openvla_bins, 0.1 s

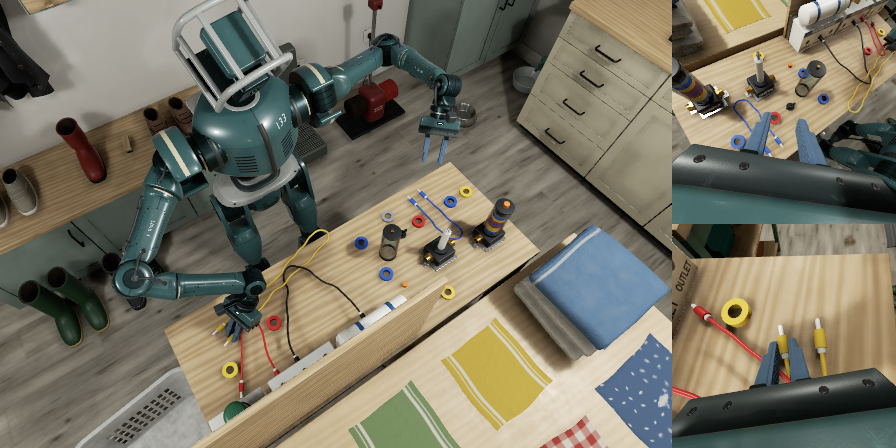R -307 330 1254, -38 82 44, -78 -53 32, 13. L 286 -193 1258, -12 93 35, -98 -17 10, 35. Base. Camera 1264, -1 -50 -87

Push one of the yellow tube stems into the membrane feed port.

127 126 126 128 128 128 0 128 128 128 128 128 128 81 128 128 128
